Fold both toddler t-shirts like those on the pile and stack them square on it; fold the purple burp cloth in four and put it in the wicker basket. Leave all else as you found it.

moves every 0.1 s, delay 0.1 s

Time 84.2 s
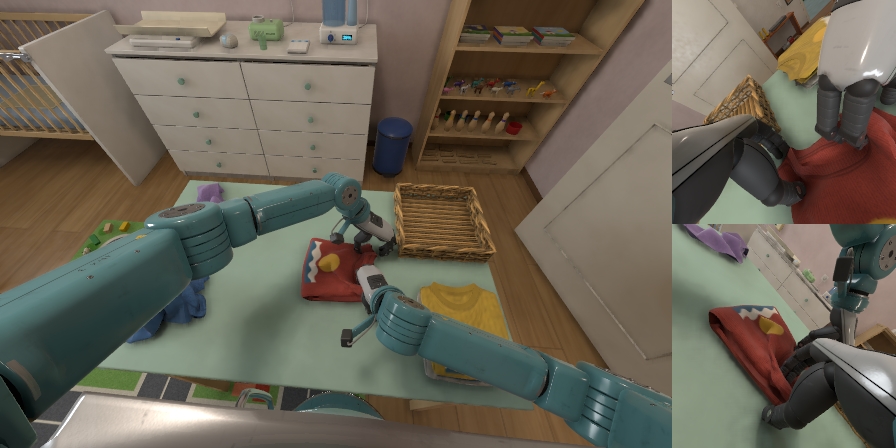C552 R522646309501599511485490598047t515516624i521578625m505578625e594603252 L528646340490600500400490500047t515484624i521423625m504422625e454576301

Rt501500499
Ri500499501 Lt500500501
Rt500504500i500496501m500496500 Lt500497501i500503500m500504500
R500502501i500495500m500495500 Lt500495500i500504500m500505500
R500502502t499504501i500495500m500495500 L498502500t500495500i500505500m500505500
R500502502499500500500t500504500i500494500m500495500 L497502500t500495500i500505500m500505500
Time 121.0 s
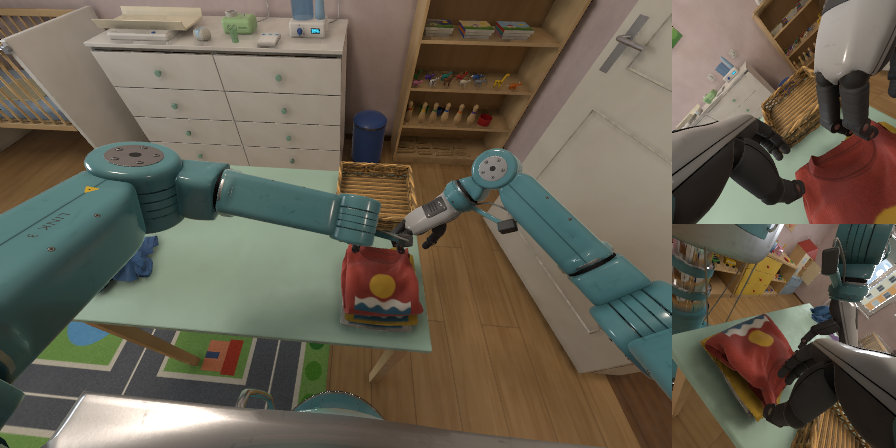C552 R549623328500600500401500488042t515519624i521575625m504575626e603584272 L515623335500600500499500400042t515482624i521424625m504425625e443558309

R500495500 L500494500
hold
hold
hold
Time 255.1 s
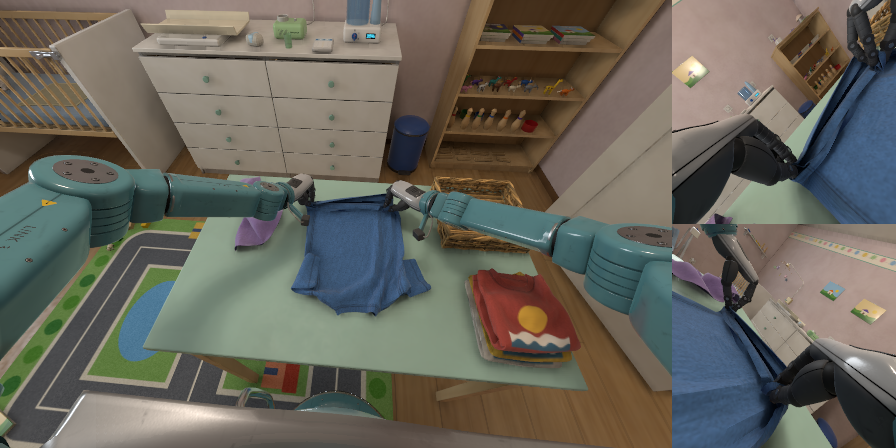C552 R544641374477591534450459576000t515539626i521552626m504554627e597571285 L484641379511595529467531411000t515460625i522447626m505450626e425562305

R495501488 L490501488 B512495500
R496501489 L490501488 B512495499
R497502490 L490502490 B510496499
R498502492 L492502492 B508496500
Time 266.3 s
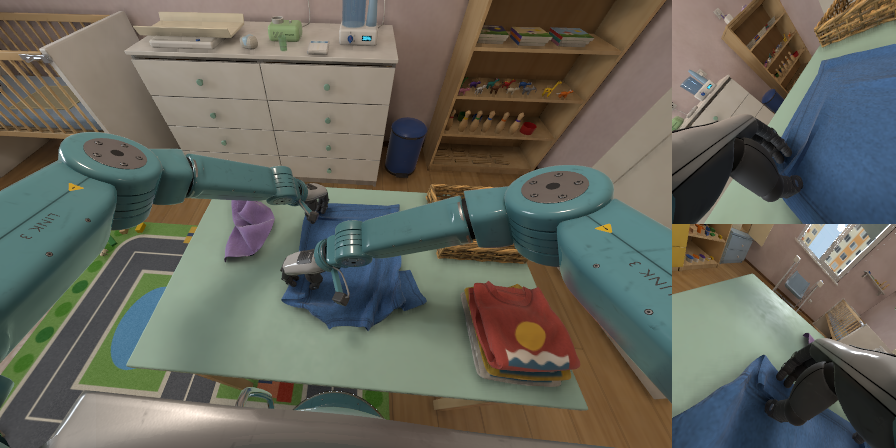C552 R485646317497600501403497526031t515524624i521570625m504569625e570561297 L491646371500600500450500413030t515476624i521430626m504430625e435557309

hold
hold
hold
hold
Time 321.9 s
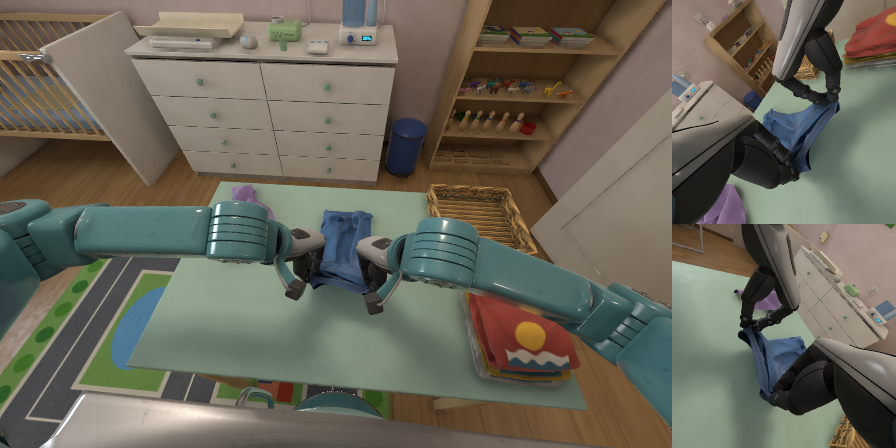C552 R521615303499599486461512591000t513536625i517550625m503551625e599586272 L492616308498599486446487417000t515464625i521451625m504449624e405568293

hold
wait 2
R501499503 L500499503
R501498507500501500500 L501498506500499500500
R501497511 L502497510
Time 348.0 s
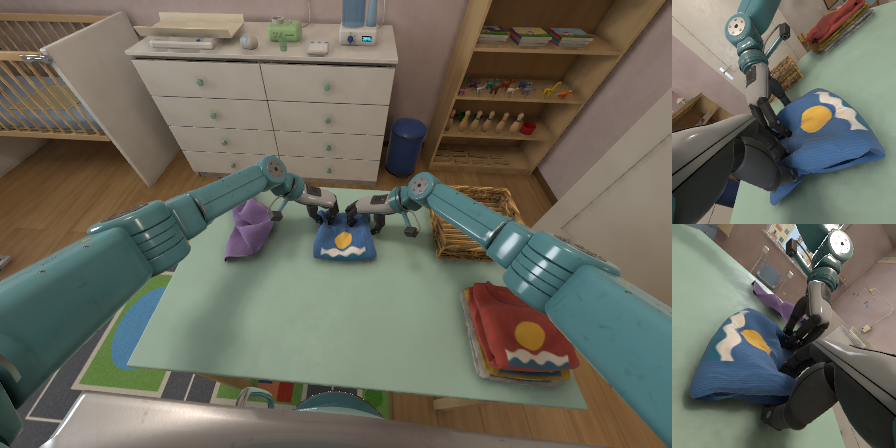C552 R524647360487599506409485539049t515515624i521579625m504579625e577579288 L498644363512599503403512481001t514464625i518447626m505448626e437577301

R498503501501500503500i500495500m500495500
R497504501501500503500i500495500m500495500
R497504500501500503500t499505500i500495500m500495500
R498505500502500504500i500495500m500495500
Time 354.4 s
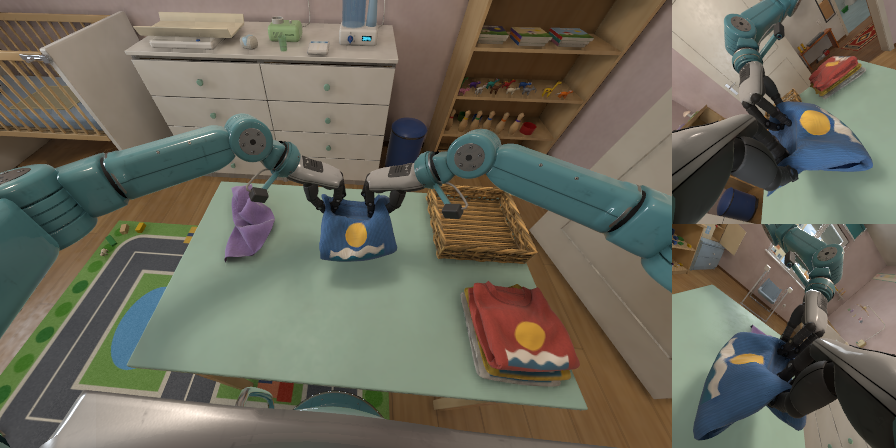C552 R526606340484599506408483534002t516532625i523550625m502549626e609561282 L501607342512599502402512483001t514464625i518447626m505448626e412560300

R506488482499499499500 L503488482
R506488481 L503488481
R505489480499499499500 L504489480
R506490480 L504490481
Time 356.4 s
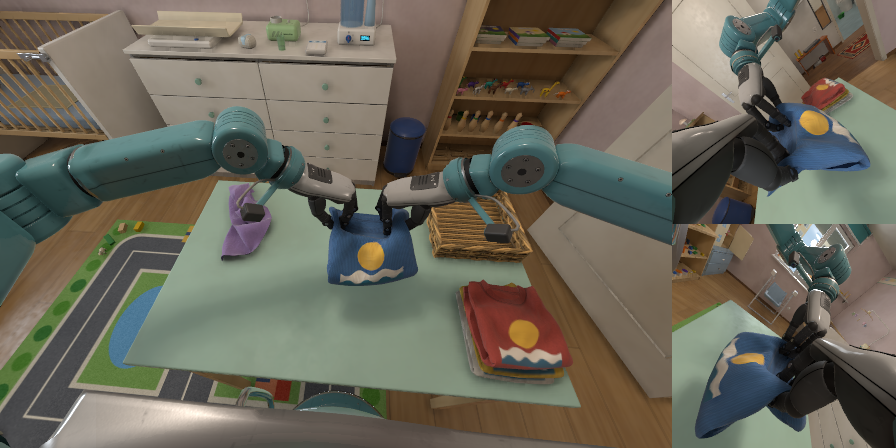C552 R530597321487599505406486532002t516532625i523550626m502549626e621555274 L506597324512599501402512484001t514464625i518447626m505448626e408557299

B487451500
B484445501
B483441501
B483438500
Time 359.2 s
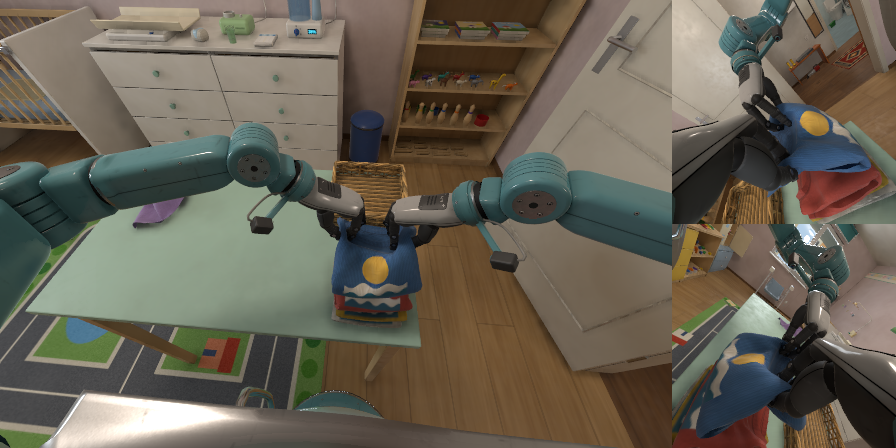C552 R534602316486599506409485540002t516532625i523550626m502549626e624556268 L509602320512599500401512492001t514464625i518447626m505448626e410560300

R505512494500503500500 L503512498501504500500
R504512496500503500500 L503512498501504500500
R503512498500503500500 L502513499500503500500
R502514499 L501514500
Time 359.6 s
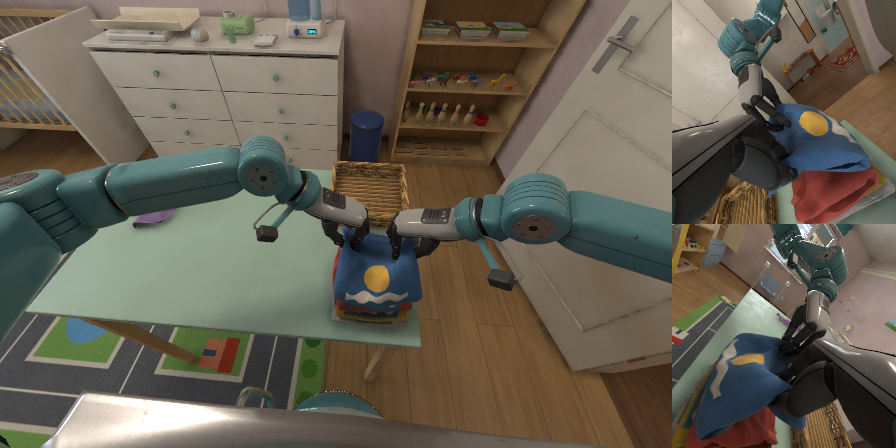C552 R535607314486599507412484544002t516532625i523550625m502549626e626558265 L511607319513599500401513498001t514464625i518447626m505448626e412562300

R502514500500501500500 L500514501
R502515500 L500514501
R502515500 L500515501
R502515500 L500515501
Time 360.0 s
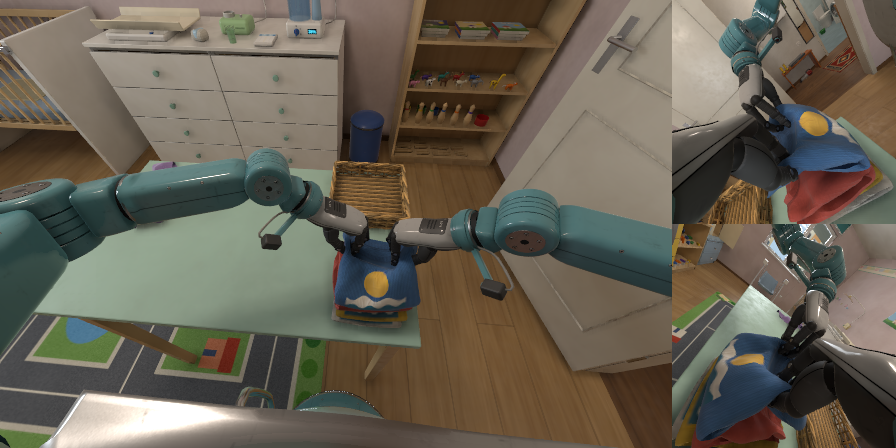C552 R535612313486599508412484545002t516532625i523550625m502549626e626561264 L511612319513599500401513498001t514464625i518447626m505448626e413565299

R502514501 L500514502
R501514503 L500514503
R501513506 L500513506
R501512508 L500512508
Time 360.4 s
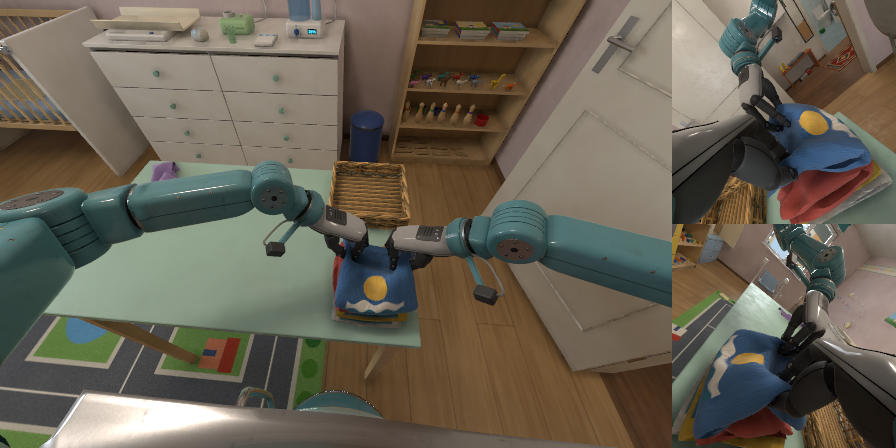C552 R536618314486599508412484545002t516532625i523549625m502549626e625563264 L512618320513599500401513498001t514464625i518447626m505448626e414568299

R502512509 L500512510
R502512509 L500512510
R502512509 L500512509
R501512508 L500511508
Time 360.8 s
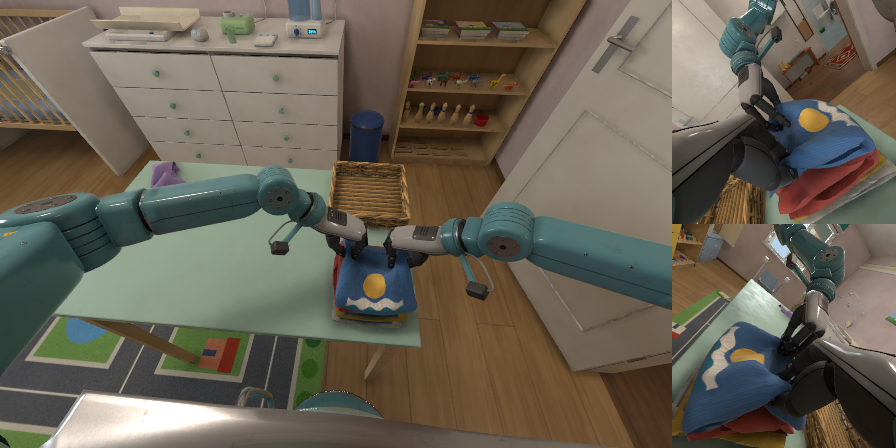C552 R536623318486599507412484545002t516532625i523549625m502549626e623565265 L512623324513599500401513499001t514464625i518447626m505448626e416570299

R501510506 L499510507
R501508504 L499507506
R501506503 L500505504
hold
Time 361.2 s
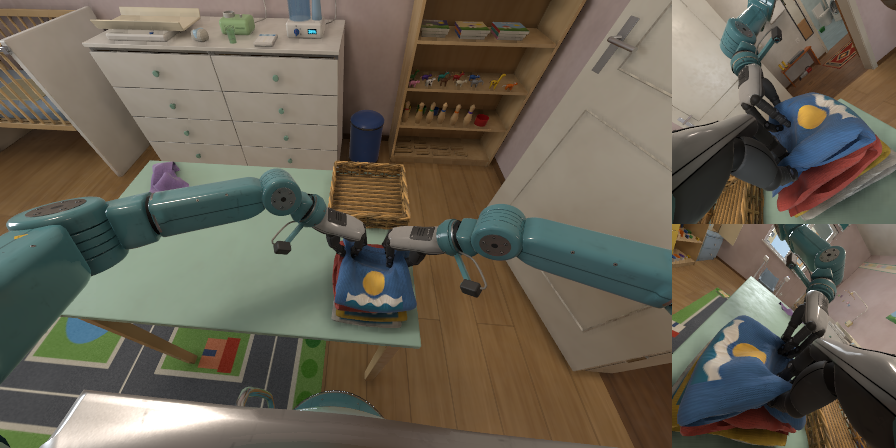C552 R536626320486599507412484545002t516532625i523549625m502549626e622567266 L512626326513599500401513498001t514464625i518447626m505448626e418572299

R501502501 L499502501
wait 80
R502501500t502523492i496486494m503492496 L498501502t503478492i501514494m499508496
R503501500t501512496i498498498m502502498 L497501502500501500500t502490496i502503498m499498498
R503502500t500496499i499514501m500518501 L496501502t501508499i503487500m499484500e497497500
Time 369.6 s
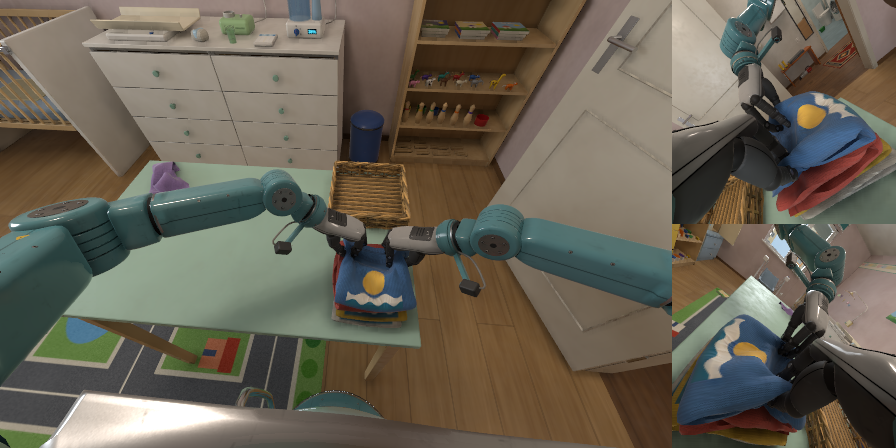C552 R536627321486599508412484545002t516532625i524549625m502549626e621567266 L512627326513599500401513498001t514464625i518447626m505448626e418572298

R503502500500500500500t499488499i498523500m501523499 L496501502500500500500t501517500i502480500m500478500
Rt499484500i498523499m501521499 L497501502500500499500t500520500i501481499m500481499
R501501500t499489500i498516498m501511498 L498501500500500499500t500513500i500488499m500491499
R501500500t500496500i499506499m500504499 L498500501t500504500i500497499
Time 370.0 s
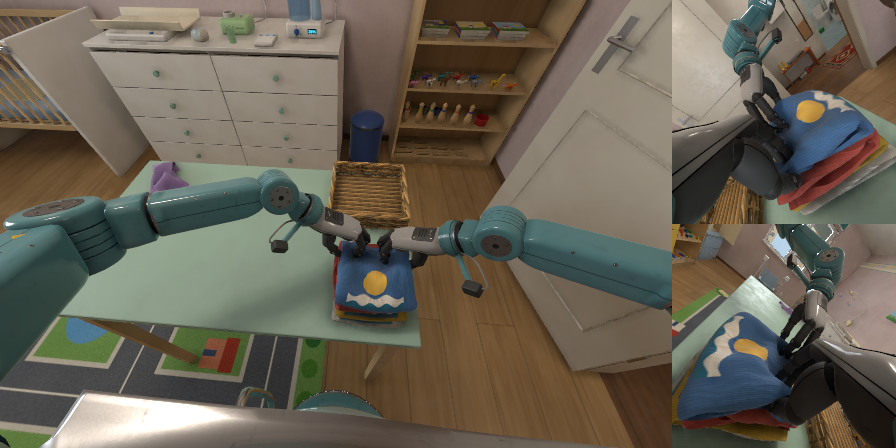C552 R537627321486599508412484545031t515524624i522568626m504571626e622567266 L511627327514599500401514499033t515476624i521429626m504428626e417572298

R502500500i500501500 L498500501500500499500
R502500501500500501500m500500501 L498501501i500501500
R502501501e502497500 L497501501500500499500
R502501500e502497500 L497500501
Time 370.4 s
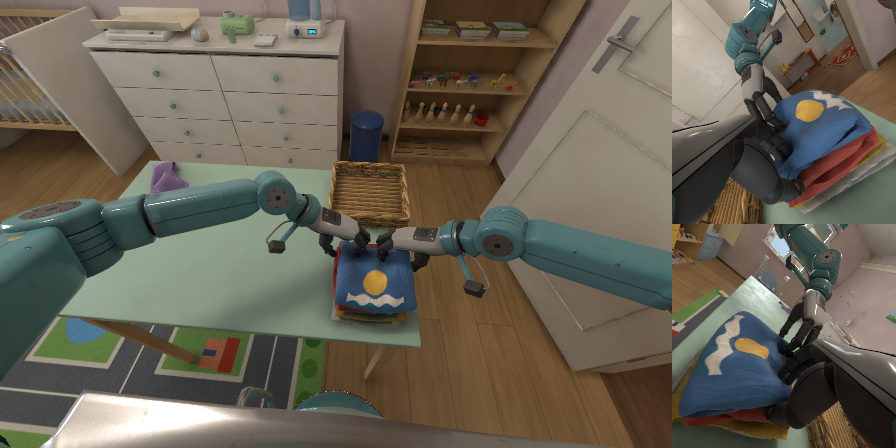C552 R538627321485599507412483545040t515519624i521575625m504575625e622567265 L510627327515599500401515499040t515481624i521426625m504426625e416572298

Re501498499 L498500501
hold
L500500500
hold
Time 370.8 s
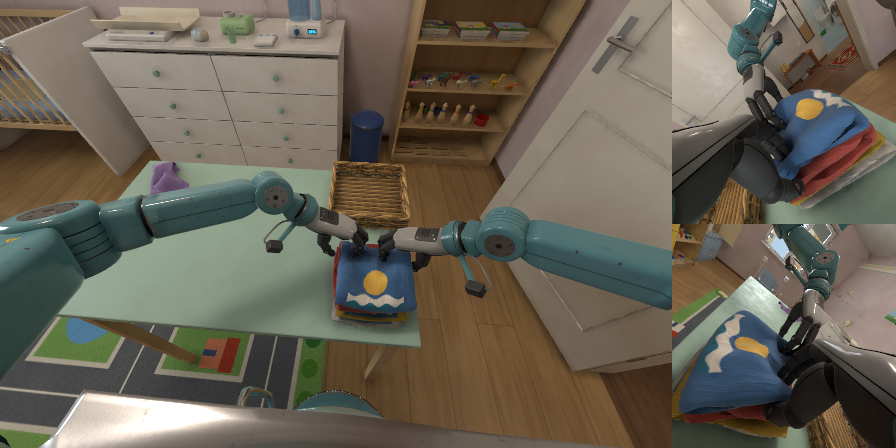C552 R539628321485599508412483545040t515519624i521574625m504575626e622566265 L509628328515599500401515499039t515480624i521426625m504426625e416572297

hold
R501500500501500500500
hold
R500500500
hold
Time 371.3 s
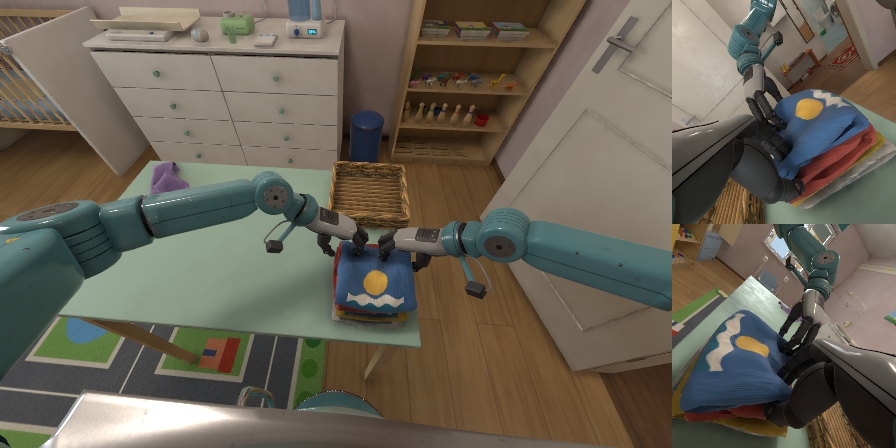C552 R539628321485598508412483545040t515519624i521574625m504575626e623566265 L509628328515599500401515499039t515480624i521426625m504426625e416572297

R501499500 L499500500
R503499499 L497499501
R506498499 L495498501
R508497498 L493497502
R510495498 L491496502
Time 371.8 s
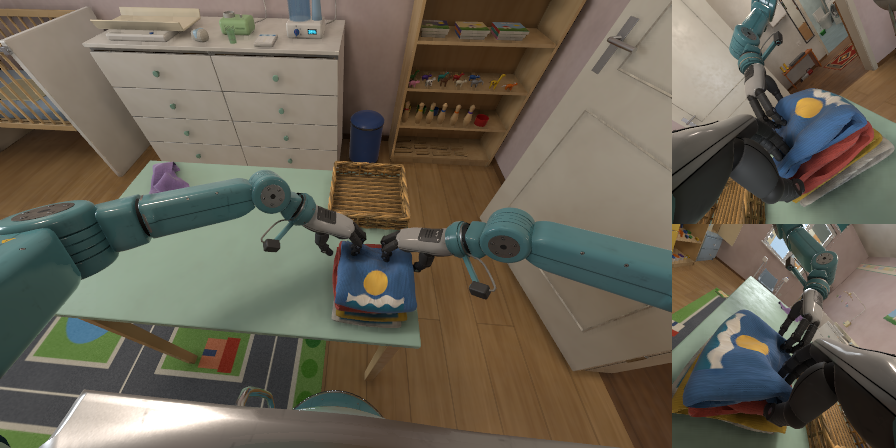C552 R541627320485598508412483545040t515519624i521574625m504575626e623565264 L507627328515599500401515499039t515480624i521426625m504426625e415572297

R512494498 L489494502
R512494498500499500500 L489493502500499499500
R512493498 L490492502
R512491498500499500500 L490492502500499500500
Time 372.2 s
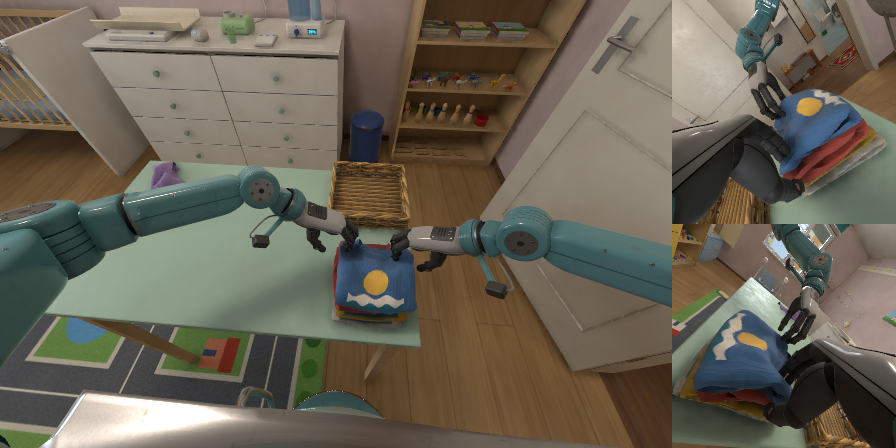C552 R546625319485598508412483545040t515519624i521574625m504575626e626563261 L503624329516599500401516498039t515480624i521426625m504426625e411571296

R511490498500499500500 L491491501
R510490499499499500500 L492490501500499500500
R509490500499499500500 L492489501500499500500
R508489500500499500500 L492489501500499500500
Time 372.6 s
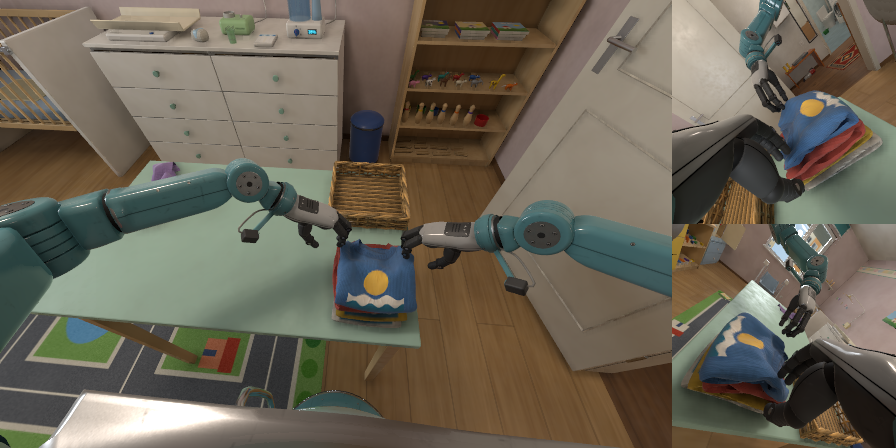C552 R550620319484598508412483543040t515519624i521574625m504575626e629560258 L499620330516599500401516497039t515480624i521426625m504426625e408569295

R508488499500499500500 L493488500500499500500
R507488499500499500500 L493487500500499500500
R507487499500499500500 L493487500500499500500
R506487500500499500500 L494487500500499500500
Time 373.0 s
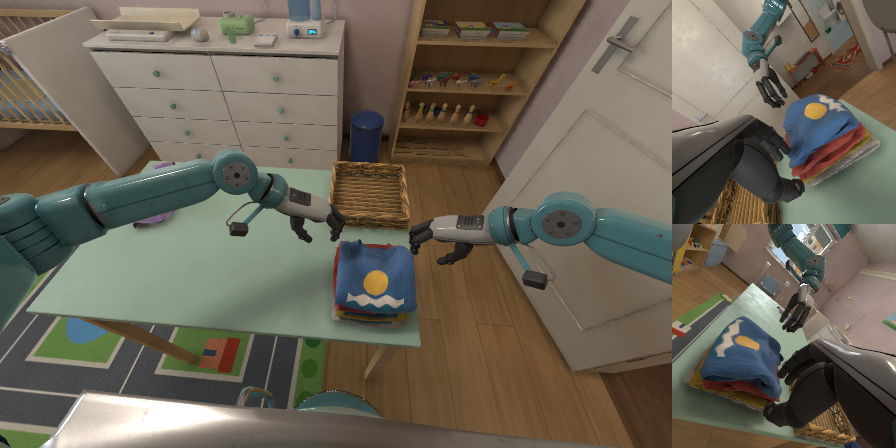C552 R553615318484598508411483542040t515519624i521574625m504575626e631558256 L496615330516599501401516495039t515480624i521426625m504426625e404566294

R504488500500499500500 L495488500
R503490500500499500500 L497490499499499500500
R502492500 L498493499
R502495500 L498495500
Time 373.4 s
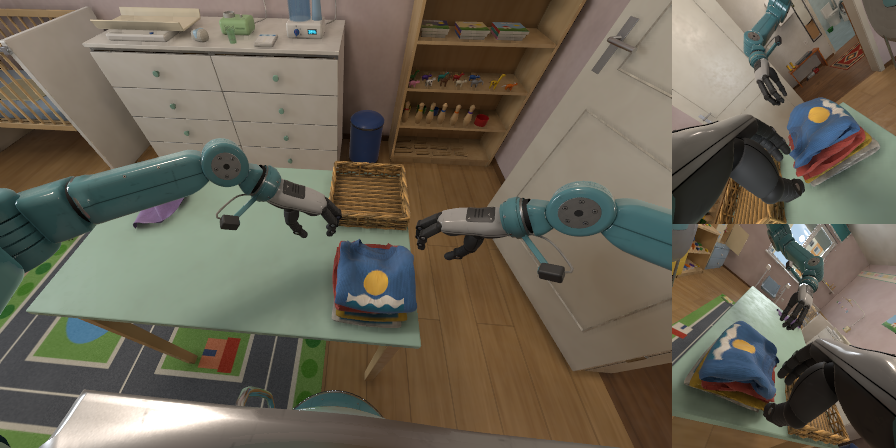C552 R555610318484598508410482541040t515519624i521574625m504575626e632555255 L494610329516599501401516494039t515480624i521426625m504426625e402564293

hold
hold
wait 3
R499501500
hold
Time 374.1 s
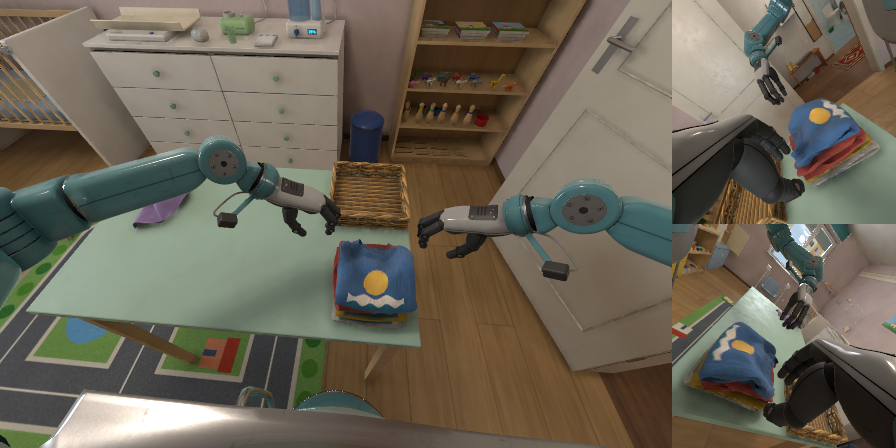C552 R556609318484598508410482541040t515519624i521574625m504575626e632555254 L494609329516599501401516494039t515480624i521426625m504426625e401563293

hold
hold
B500502500
B501507500
R499500500 B503515500
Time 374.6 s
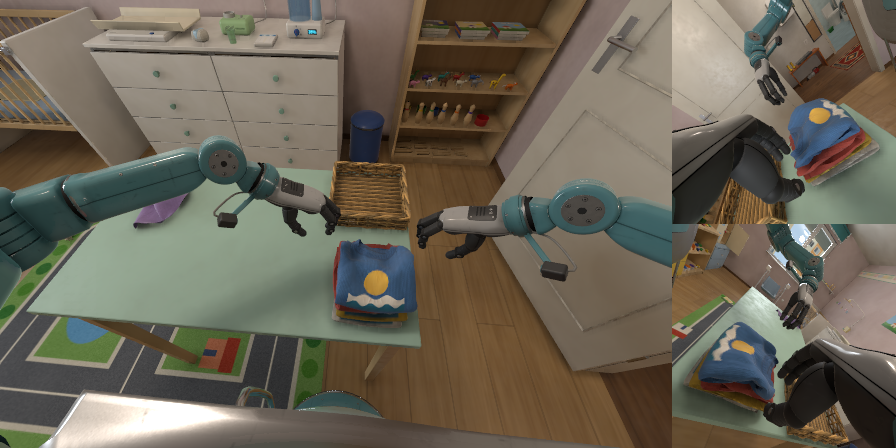C552 R555610318484598508410482541040t515519624i521574625m504575626e632555254 L494609330516599501401516494039t515480624i521426625m504426625e401563293

B504523500
B505531499
B506538499
B507544499
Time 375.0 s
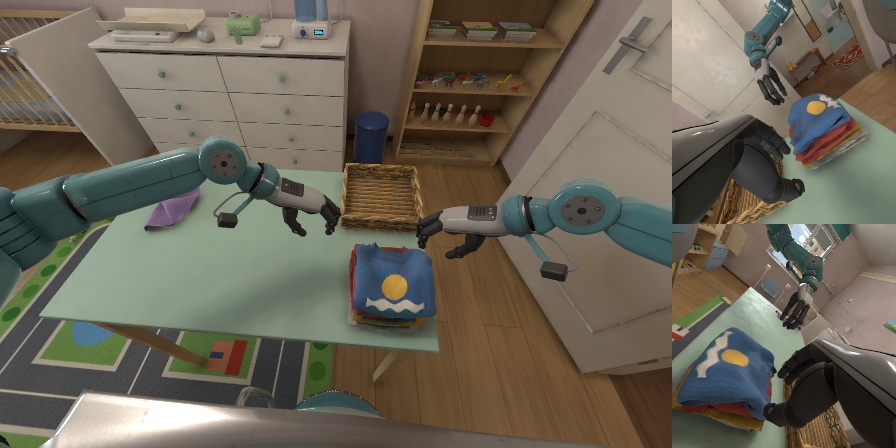C552 R555610318484598508410482541040t515519624i521574625m504575626e634555254 L494609330516599501401516494039t515480624i521426625m504426625e403563293

B508549500
B509555500
B509559499
B510562499
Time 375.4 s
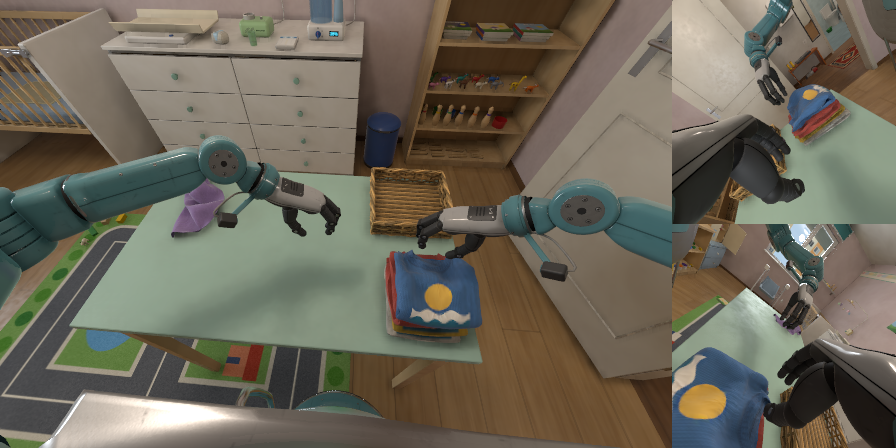C552 R555610318484598508410482541040t515519624i521574625m504575626e635555254 L494609329516599501401516494039t515480624i521426625m504426625e404563292

B511565499
B511567499
B511568499
B511568499
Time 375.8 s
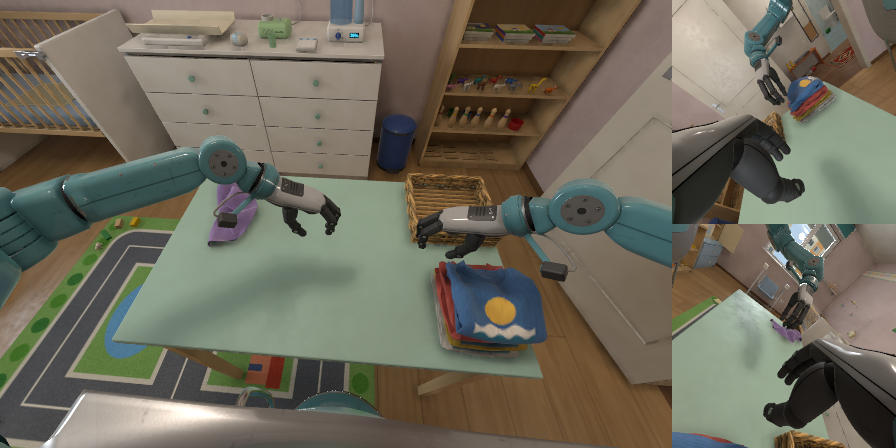C552 R555610318484598507410482541040t515519624i521574625m504575626e636555253 L494609329516599500401516494039t515480624i521426625m504426625e405563292

B510567499
B510565499
B510562499
B510558499
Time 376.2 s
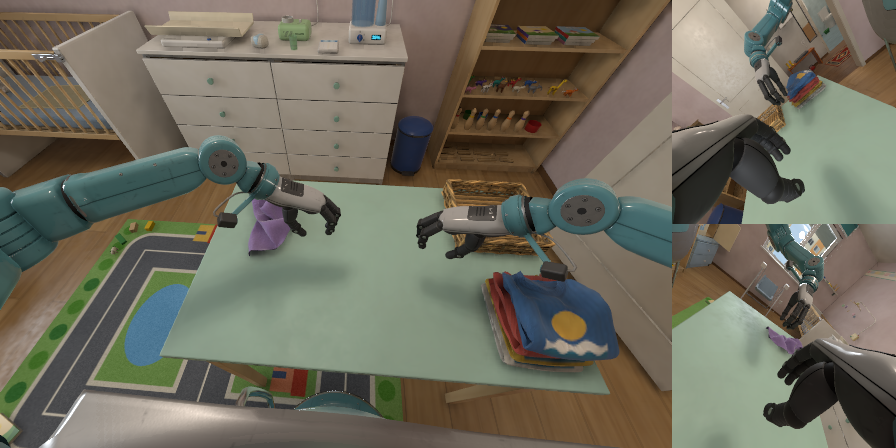C552 R555610318484598508410482541040t515519624i521574625m504575626e636555254 L494609330516599501401516494039t515480624i521426625m504426625e405563292

B509554500
B508549500
B507544499
B506537499
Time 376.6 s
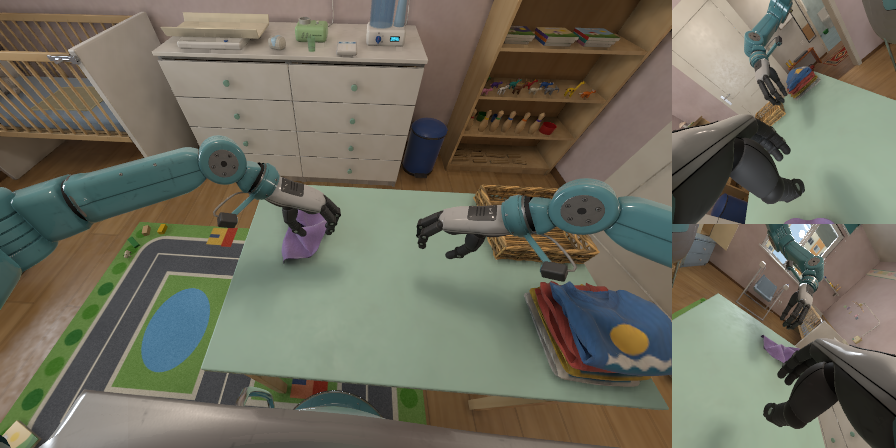C552 R555610318484598508410483541040t515519624i521574625m504575626e635555254 L494609329516599500401516494039t515480624i521426625m504426625e404563292

B505530500
B503523500
B502516500
B501508500
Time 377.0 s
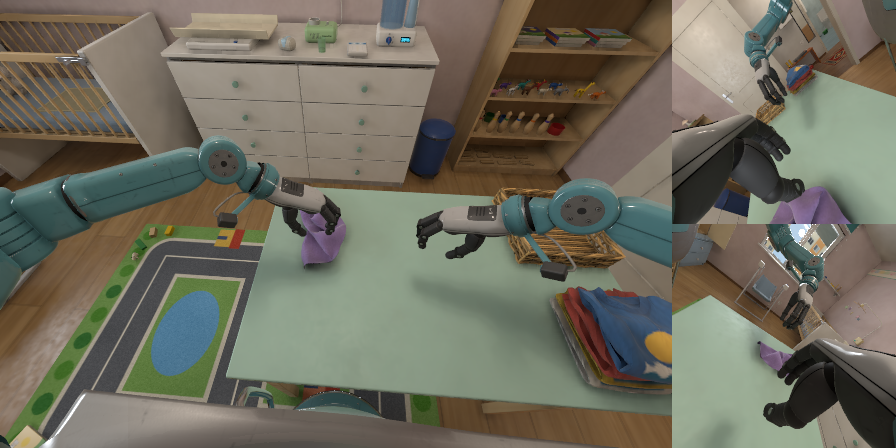C552 R555610318484598507410483541040t515519624i521574625m504575626e633555254 L494609329516599500401516494039t515480624i521426625m504426625e403563293

hold
hold
hold
hold
